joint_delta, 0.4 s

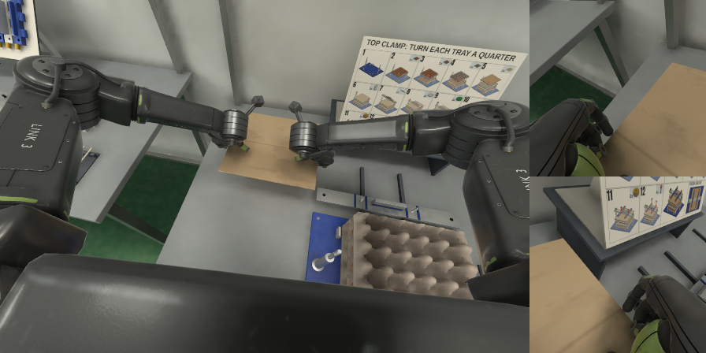R joints 81 20 -111 95 -128 88 -22, 505 -101 852, 19 20 -96, 39 -91 -12, 31, tips 16 16 107, 16 80 108, 6 44 75, -10 40 66, -21 39 60. L joints 88 27 -119 97 -131 73 -35, 535 147 854, 15 -23 -96, -59 -80 10, 31, tips 16 -16 107, 16 -80 108, 6 -44 74, -10 -40 66, -22 -39 60. Torso joints 460. Base. Camera 92 7 1412, 50 5 -86, 10 -99 0

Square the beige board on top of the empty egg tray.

R578566525710526591544485t500500500i502486496m500500500r500500501l500500500 L578534534711541643610485t500500500i502513496m500500500r500500500l500500500 B500500500
